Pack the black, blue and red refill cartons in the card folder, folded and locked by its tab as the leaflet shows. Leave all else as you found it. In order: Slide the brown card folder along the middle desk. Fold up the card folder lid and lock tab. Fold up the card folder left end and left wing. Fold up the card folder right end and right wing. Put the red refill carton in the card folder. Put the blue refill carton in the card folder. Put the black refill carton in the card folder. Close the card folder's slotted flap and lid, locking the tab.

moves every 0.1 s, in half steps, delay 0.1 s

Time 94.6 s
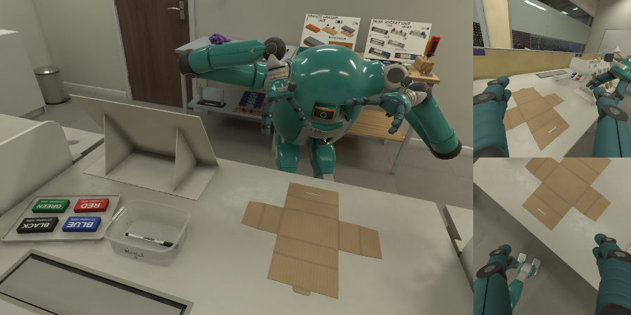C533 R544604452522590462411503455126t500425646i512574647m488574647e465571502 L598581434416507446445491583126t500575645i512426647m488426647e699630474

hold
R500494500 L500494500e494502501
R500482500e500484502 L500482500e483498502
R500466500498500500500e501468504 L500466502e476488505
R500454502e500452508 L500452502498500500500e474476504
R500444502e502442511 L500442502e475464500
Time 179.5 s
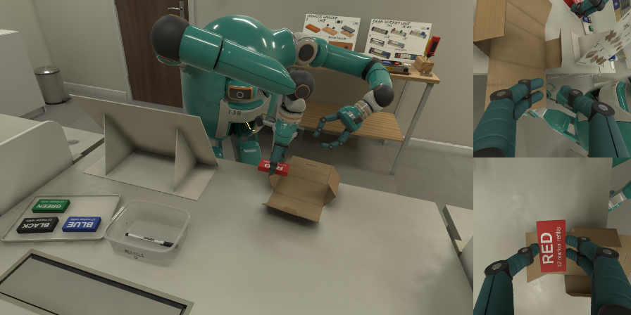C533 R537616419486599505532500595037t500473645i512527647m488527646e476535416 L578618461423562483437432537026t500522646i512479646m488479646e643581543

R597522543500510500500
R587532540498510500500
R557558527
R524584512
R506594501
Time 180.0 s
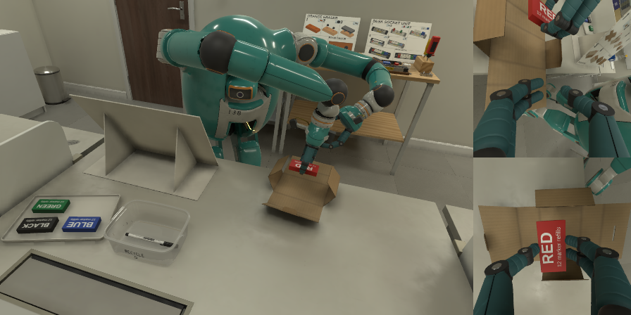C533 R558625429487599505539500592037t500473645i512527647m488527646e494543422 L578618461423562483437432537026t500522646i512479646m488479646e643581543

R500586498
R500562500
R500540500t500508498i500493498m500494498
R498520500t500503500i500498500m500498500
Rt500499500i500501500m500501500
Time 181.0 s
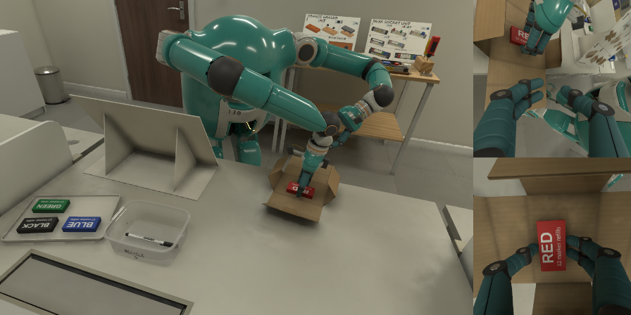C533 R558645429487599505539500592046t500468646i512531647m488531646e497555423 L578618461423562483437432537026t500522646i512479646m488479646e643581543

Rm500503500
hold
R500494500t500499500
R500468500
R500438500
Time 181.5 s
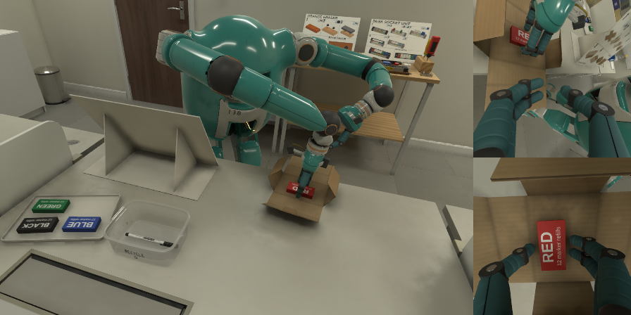C533 R558644429487599505539500592054t500464646i512535647m488534646e497555423 L578618461423562483437432537026t500522646i512479646m488479646e643581543

R500410500
R494398499
R467410490502498500500e460434489
R437434479502494500500
R413458470502492500500
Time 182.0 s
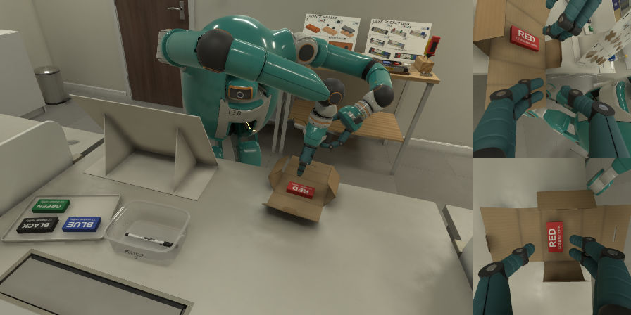C533 R553621427488599505538500592054t500464646i512535647m488535646e491541421 L578618461423561483437432537026t500522646i512479646m488479646e643581543

R401472465500492500500
R396478462500492502500
R397478464500492502500
R397478464502490502500
R397478464502490502500
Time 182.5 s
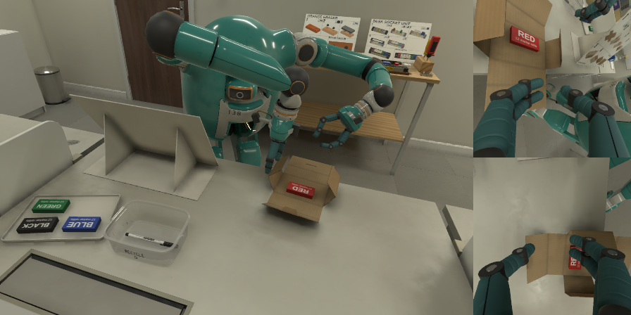C533 R524613417487599504530500596054t500464646i512535647m488535646e460531414 L578618461423561482437432537026t500522646i512479646m488479646e643581543

R397480464500490500500
R395480464500490500500
R395482464500492502500e403486519
R395484466500492502500
R395486468500490502500
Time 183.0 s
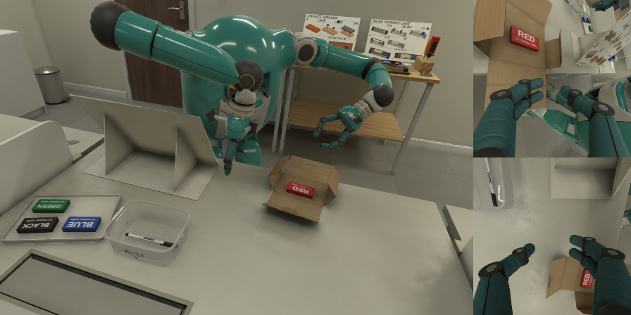C533 R499608408487599503522500598054t500464646i512535647m488535646e438529416 L578618461423561482437432537026t500522646i512479646m488479646e643581543

R393492467502490502500
R393496467502490500500
R392500469500490500500
R394504472500492502500e426504545
R394510472500492502500
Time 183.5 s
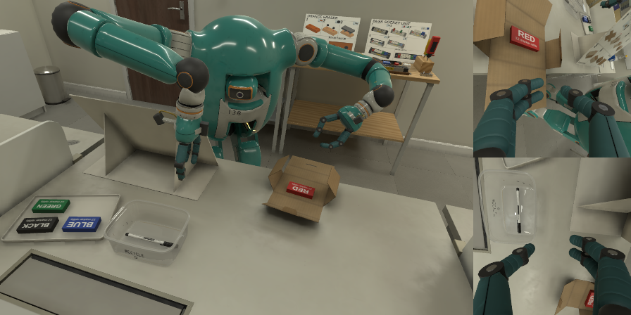C533 R470606399487599502513499599054t500464646i512535647m488535646e412530426 L578618461423561482437432537026t500522646i512479646m488479646e643581543

R394516472498490502500
R393522475500490502500
R394528478500492500500
R394532478500492500500
R396538480500492502500
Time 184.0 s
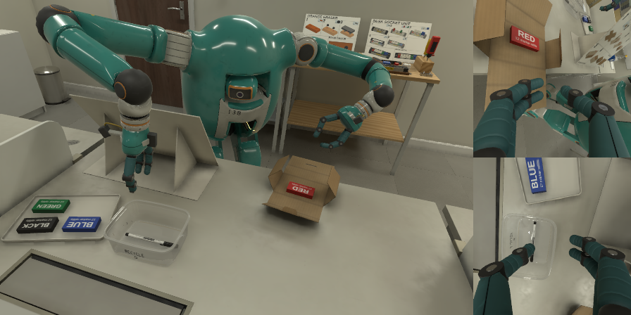C533 R441612392487599501505499600054t500464646i512535647m488535646e396534438 L578618461423562482437432537026t500522646i512479646m488479646e643581543

R400542481498492502500
R401546484498492502500
R401550485498494502500
R403554486500494502500
R410552488500494500500
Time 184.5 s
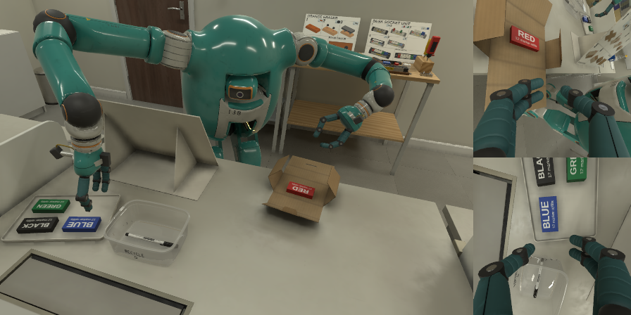C533 R414624388486599500498500600054t500464646i512535647m488535646e388538447 L578618461423562483437432537026t500522646i512479646m488479646e643581543

R444532493498496500500
hold
R498500500
hold
hold
hold
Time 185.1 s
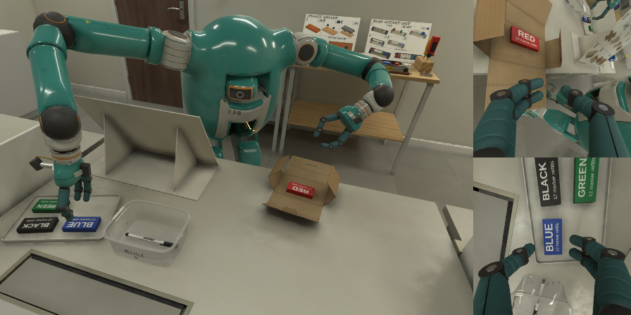C533 R405630386487599499495500600054t500464646i512535647m488535646e386539449 L578618461423562483437432537026t500522646i512479646m488479646e643581543

R502500500
hold
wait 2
R500528502
R499552504
R499558506e516506475
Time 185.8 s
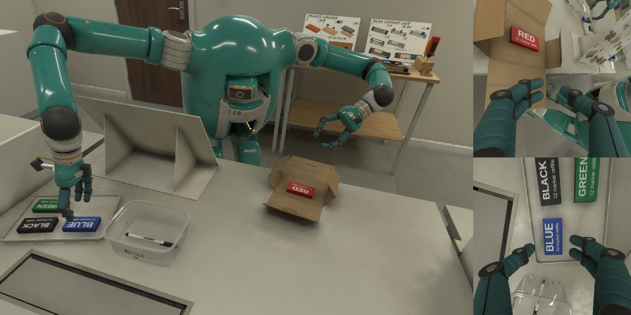C533 R405634387487599499495500600054t500464646i512535647m488535646e387540447 L578618461423562483437432537026t500522646i512479646m488479646e643581543

R499548504e513504478
R500536500
R500530502
R500516500
hold
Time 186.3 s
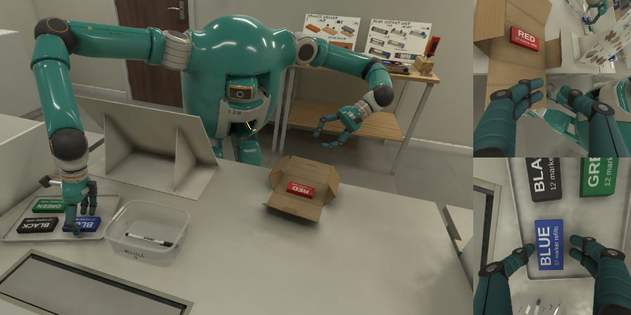C533 R405645387487599499495500600054t500464646i512535647m488535646e389541443 L578618461423562483437432537026t500522646i512479646m488479646e643581543

Rt500508500i500491500m500492501
Rt500512500i500488500m500489501
R500504500500500502500t500512500i500488500m500489501
Rt500505500i500494500m500489500
Rt500503499i500496499m500500499
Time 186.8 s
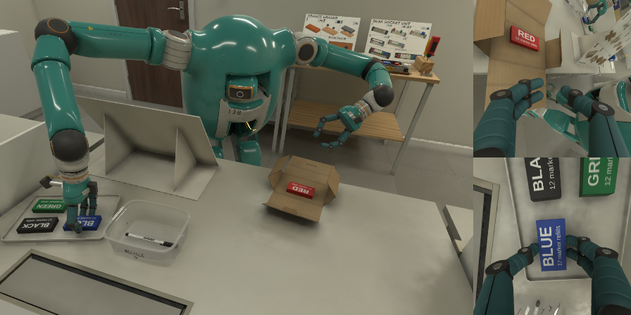C533 R405644388486599500495500600039t500472646i512527648m488529647e389541443 L578618461423562483437432537026t500522646i512479646m488479646e643581543

Rt500508497i500493497m500497499
Rt500512496i500490496m500495498
Rt500511497i500490497m500494499
R500490500i500488497m500492499
R500466500m500493499
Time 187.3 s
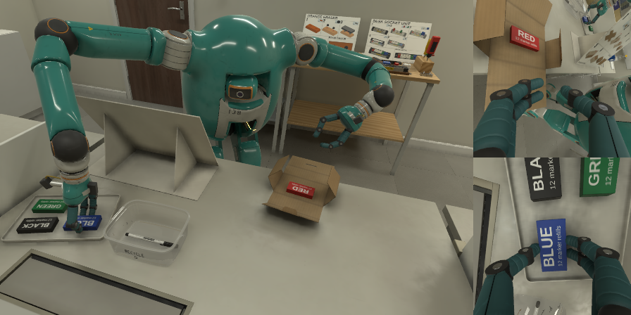C533 R405645388486599500495500600037t500474645i512527647m488529646e390542443 L578618461423562483437432537026t500522646i512479646m488479646e643581543

R500440500
R500424500
R500436502
R500468500t500509497i500490498m500495499
Rt500508498i500491498m500496499
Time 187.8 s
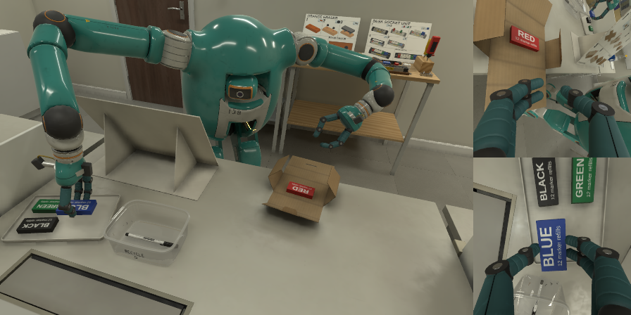C533 R405629387486599499495501600037t500473645i512527647m488528646e386538449 L578618461423562483437432537026t500522646i512479646m488479646e643581543

Rt500507498
hold
R513480505500502498500
R537444508500506498500
R560422514500510500500
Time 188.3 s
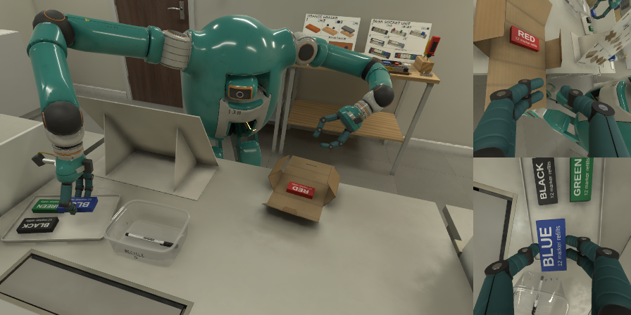C533 R407626388486599499496500600038t500473645i512527647m488528646e386538450 L578618461423562483437432537026t500522646i512479646m488479646e643581543

R575424515502512500500
R587436516502512498500t500510497m500495499
R596450518502510498500t500511497i500490498
R600464519502510500500t500510498
R605472518500510500500t500508498i500491498m500496500e537484457
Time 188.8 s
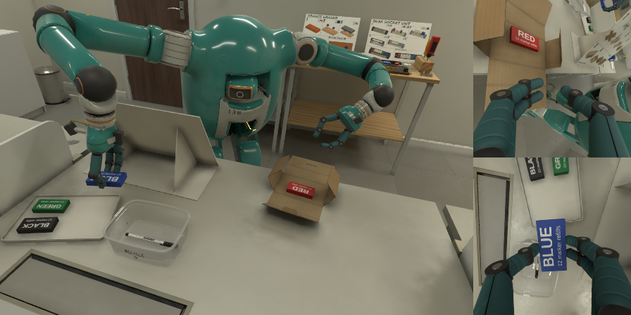C533 R429609392486599501506500600037t500473645i512527647m488528646e388535448 L578618461423562483437432537026t500522646i512479646m488479646e643581543

R607480518500510498500e544482453
R608486521500508498500e550482450
R608496523502508500500
R608500521502508500500
R608502521500508498500
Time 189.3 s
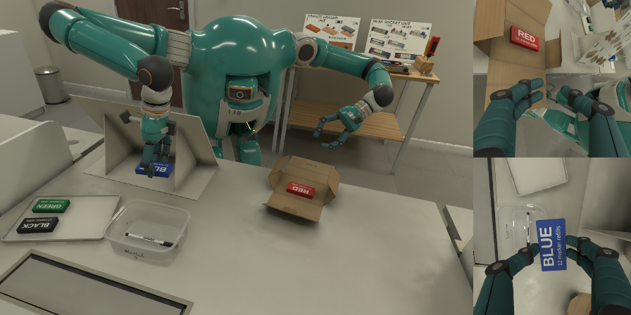C533 R457605398486599502515500599038t500473645i512527647m488528647e400531435 L578618461423562483437432537026t500522646i512479646m488479646e643581543

R608504523500508498500
R607506525500508498500e581492453
R605510524500508500500e588490457
R605512524500506500500e589496461
R607514525500506498500e592500466
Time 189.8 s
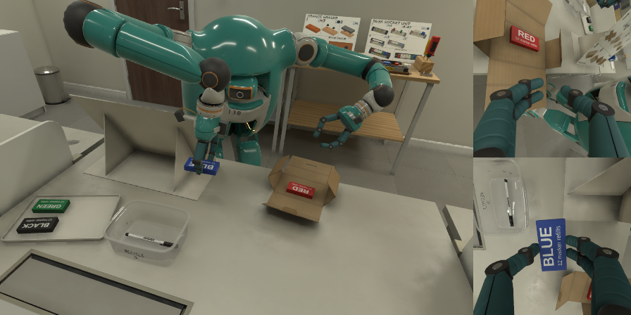C533 R486607405486599503522500598038t500473645i512527647m488528647e421529421 L578618461423562483437432537026t500522646i512479646m488479646e643581543

R605516526500508498500
R604516528500508498500
R604518530500506500500
R604518530500506500500
R602518531500508498500
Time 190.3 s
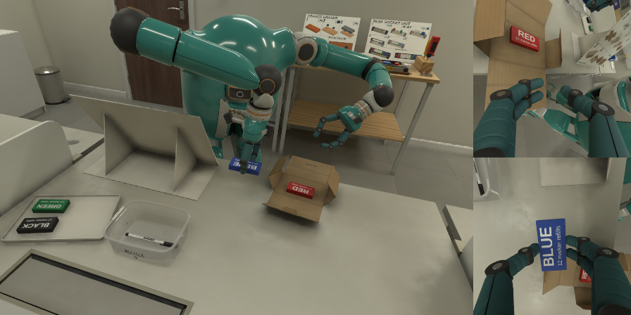C533 R514611412486599504528500596038t500473645i512527647m488528647e448531414 L578618461423562483437432537026t500522646i512479646m488479646e643581543

R601518533500508498500e598512504
R601520535498506500500e602514511
R600520537498506500500e597520516
R602516540500508498500e597518524
R597520541500508498500e594522530
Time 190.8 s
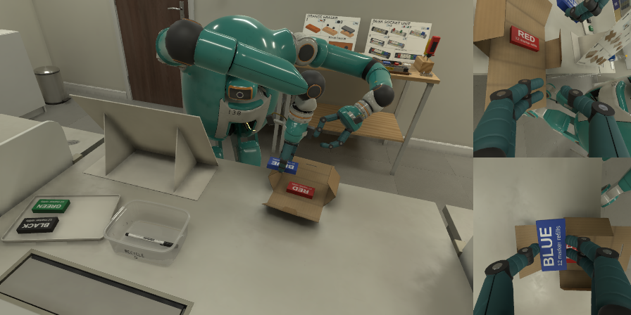C533 R542616422486599505535500594038t500473645i512527647m488528647e475535416 L578618461423562483437432537026t500522646i512479646m488479646e643581543

R584536536498506498500
R558562526498506498500
R531582515t500510498i500490498m500494499
R511586505t500511497i500489497m500493498
R502572498
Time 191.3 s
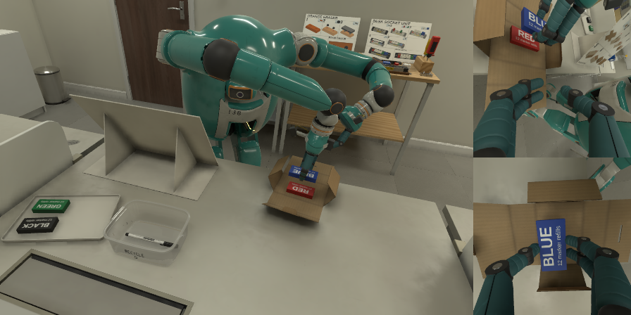C533 R558631429487599506540500592037t500473645i512527647m488528647e495546422 L578618461423562483437432537026t500522646i512479646m488479646e643581543

R498550498t500509498i500490498m500495499
R500528500t500505499i500495499m500498500
R500512500t500501500i500500501m500500501
Rt500499500i500502500m500502500
Rt500497500i500503500m500503500
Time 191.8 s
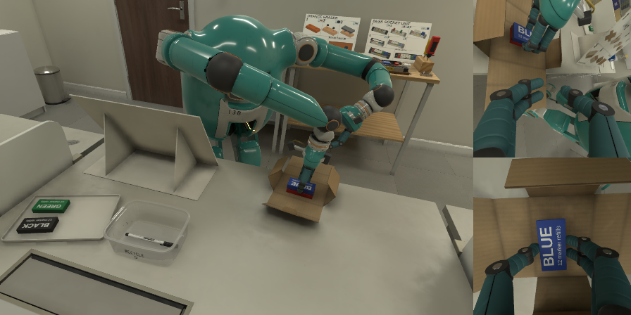C533 R558641429488599506540500592039t500472646i512528647m488529647e497553422 L578618461423562483437432537026t500522646i512479646m488479646e643581543

Rt500496499i500503499m500504499
Rt500492500i500506500m500506500
Rt500494500i500505500m500504500
hold
hold
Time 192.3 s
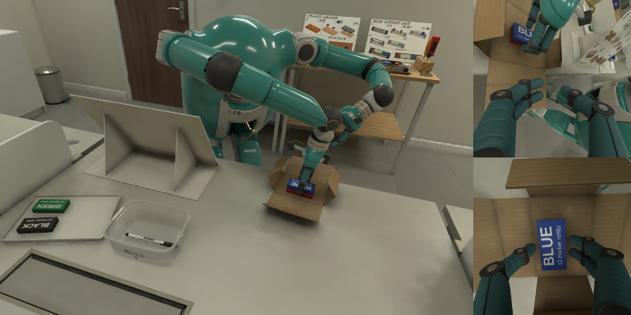C533 R558641429488599505539500592053t500465646i512535647m488535647e496553422 L578618461423562483437432537026t500522646i512479646m488479646e643581543

hold
R500484500
R500454500
R498424500
R493402496
R471410485502498502500
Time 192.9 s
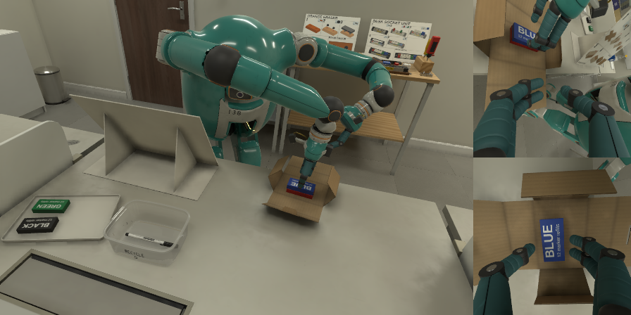C533 R558632429488599505539500592054t500464646i512535647m488535647e495547422 L578618461423562483437432537026t500522646i512479646m488479646e643581543

R440436468502494502500
R416462454500492500500
R407474450500492500500
R402482451500492500500
R402484453502490502500
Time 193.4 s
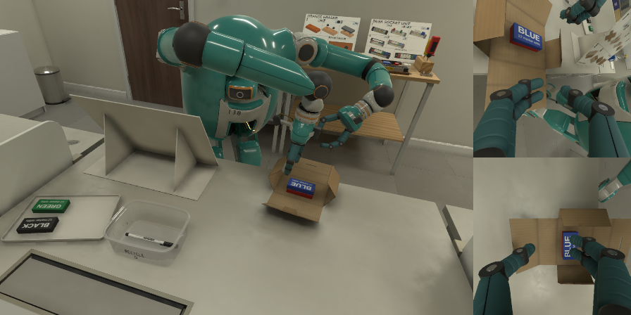C533 R542616420488599504535500594054t500464646i512535647m488535647e477536416 L578618461423561483437432537026t500522646i512479646m488479646e643581543

R400484452502490502500
R400486454500492502500e404482497
R397488456500492500500e403484502
R398488460500490500500e406488507
R396490462500490502500
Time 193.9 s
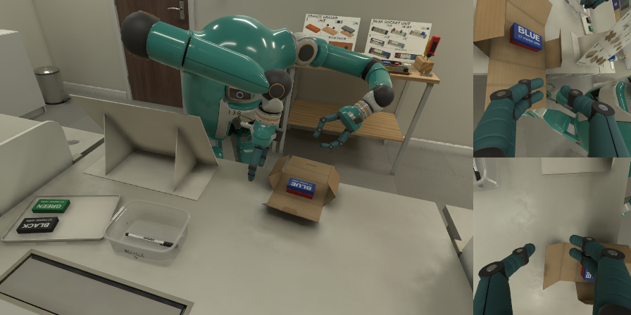C533 R512612406488599504526500597054t500464646i512535647m488535647e445531414 L578618461423561482437432537026t500522646i512479646m488479646e643581543

R395492464500490502500
R395494466500492502500
R395496468500492500500
R394498470500490500500
R393500473500490502500e422500537
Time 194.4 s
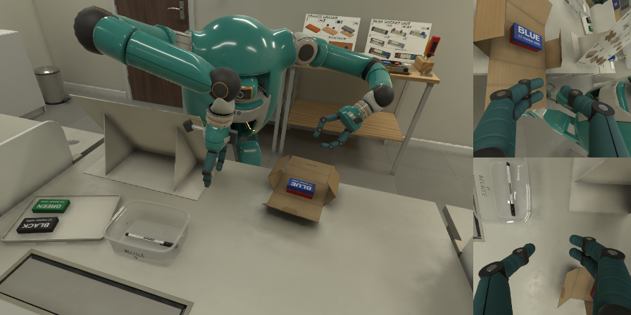C533 R486610397487599502518500598054t500464646i512535647m488535647e425532419 L578618461423561482437432537026t500522646i512479646m488479646e643581543

R391504475500490502500e427500541
R392506477500490502500
R389508481500492502500
R389512483500492500500
R391514483500490500500
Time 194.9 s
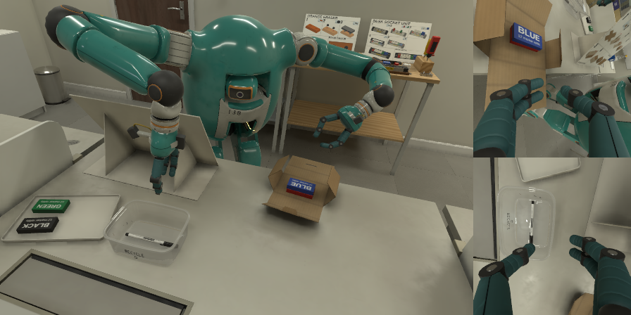C533 R457611391486599501509500600054t500464646i512535647m488535647e405533430 L578618461423562482437432537026t500522646i512479646m488479646e643581543

R392516486500490502500
R392516488500492502500
R392518490500492502500
R391522491500492500500
R391524493498492500500
